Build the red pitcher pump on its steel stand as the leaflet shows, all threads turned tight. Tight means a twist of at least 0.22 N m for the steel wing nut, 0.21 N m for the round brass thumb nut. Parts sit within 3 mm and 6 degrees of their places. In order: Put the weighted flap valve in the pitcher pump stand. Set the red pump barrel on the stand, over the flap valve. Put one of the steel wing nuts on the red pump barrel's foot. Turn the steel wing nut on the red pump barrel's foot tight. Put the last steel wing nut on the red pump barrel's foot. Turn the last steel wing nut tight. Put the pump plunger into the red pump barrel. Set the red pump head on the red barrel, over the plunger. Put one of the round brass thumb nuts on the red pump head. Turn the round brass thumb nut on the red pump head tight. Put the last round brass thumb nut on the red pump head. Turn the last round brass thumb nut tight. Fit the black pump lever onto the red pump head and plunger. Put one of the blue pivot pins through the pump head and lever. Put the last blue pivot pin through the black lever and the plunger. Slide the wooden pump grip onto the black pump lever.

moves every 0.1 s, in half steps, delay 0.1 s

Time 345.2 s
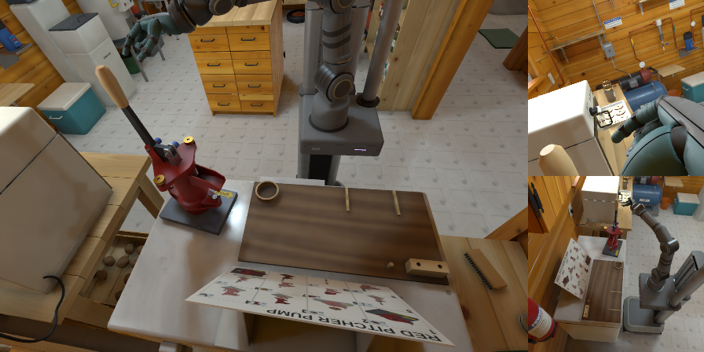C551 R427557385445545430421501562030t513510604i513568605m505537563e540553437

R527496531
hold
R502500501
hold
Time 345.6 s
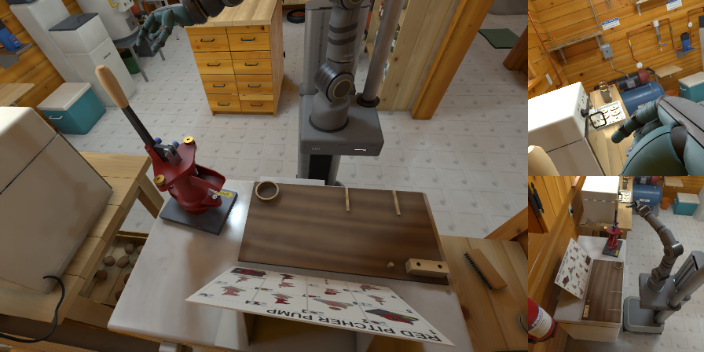C551 R431556390445546430421501562030t513510604i513568605m505537563e548553440

hold
hold
hold
hold
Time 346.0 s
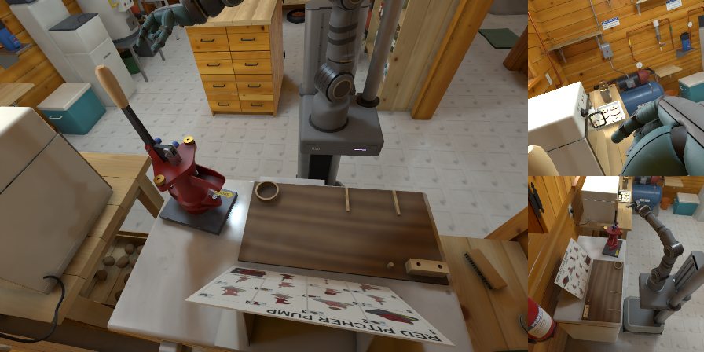C551 R431557390445546430421501562030t513510604i513568605m505537563e548553440

hold
hold
hold
hold
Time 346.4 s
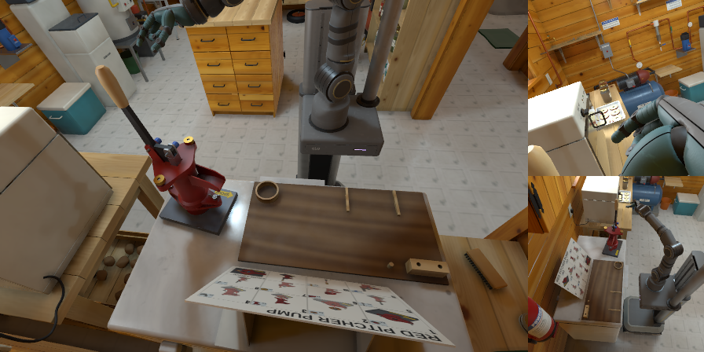C551 R431557390445546430421501562030t513510604i513568605m505537563e548553440

done
